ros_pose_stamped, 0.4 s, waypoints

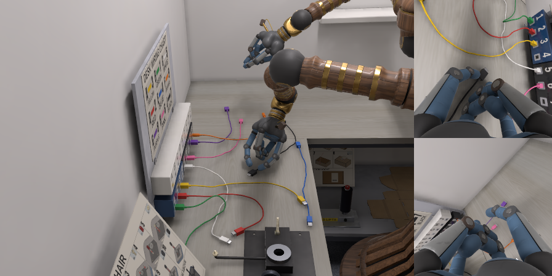R 702 -466 244, 78 5 -63, -63 -4 -78, 0, tips 0 27 137, 22 0 179, 0 -26 93, -23 1 179. L 631 -9 30, 35 63 -69, 34 60 72, 0, tips 0 -26 137, 23 0 179, 0 26 94, -22 0 179. Base. Camera 508 1443 962, 17 -86 -49, -98 -17 -6
right_pose: {position: {x: 0.7017, y: -0.4657, z: 0.2442}, orientation: {x: -0.656, y: 0.619, z: -0.296, w: 0.314}}
right_gripper: {position: 0.0000}
right_thumb: {thumb_x: 0.0000, thumb_y: 0.0268, thumb_z: 0.1369}
right_index: {index_x: 0.0221, index_y: 0.0003, index_z: 0.1789}
right_middle: {middle_x: 0.0000, middle_y: -0.0261, middle_z: 0.0935}
right_ring: {ring_x: -0.0227, ring_y: 0.0005, ring_z: 0.1789}
left_pose: {position: {x: 0.6306, y: -0.0094, z: 0.0305}, orientation: {x: 0.232, y: 0.890, z: 0.381, w: 0.098}}
left_gripper: {position: 0.0000}
left_thumb: {thumb_x: 0.0000, thumb_y: -0.0263, thumb_z: 0.1368}
left_index: {index_x: 0.0229, index_y: -0.0002, index_z: 0.1790}
left_middle: {middle_x: 0.0000, middle_y: 0.0258, middle_z: 0.0943}
left_ring: {ring_x: -0.0223, ring_y: -0.0002, ring_z: 0.1791}
base: {forward: 0.0000, left: 0.0000, turn_left: 0.000}

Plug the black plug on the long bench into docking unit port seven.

right_pose: {position: {x: 0.7015, y: -0.4668, z: 0.2443}, orientation: {x: -0.653, y: 0.622, z: -0.298, w: 0.314}}
right_thumb: {thumb_x: 0.0000, thumb_y: 0.0346, thumb_z: 0.1207}
right_index: {index_x: 0.0217, index_y: -0.0002, index_z: 0.1782}
right_middle: {middle_x: 0.0000, middle_y: -0.0250, middle_z: 0.1101}
right_ring: {ring_x: -0.0233, ring_y: 0.0013, ring_z: 0.1792}
left_pose: {position: {x: 0.6290, y: -0.0117, z: 0.0185}, orientation: {x: 0.232, y: 0.890, z: 0.381, w: 0.097}}
left_thumb: {thumb_x: 0.0000, thumb_y: -0.0339, thumb_z: 0.1217}
left_index: {index_x: 0.0225, index_y: -0.0005, index_z: 0.1792}
left_middle: {middle_x: 0.0000, middle_y: 0.0248, middle_z: 0.1101}
left_ring: {ring_x: -0.0224, ring_y: -0.0001, ring_z: 0.1791}
base: {forward: 0.0001, left: 0.0000, turn_left: 0.000}
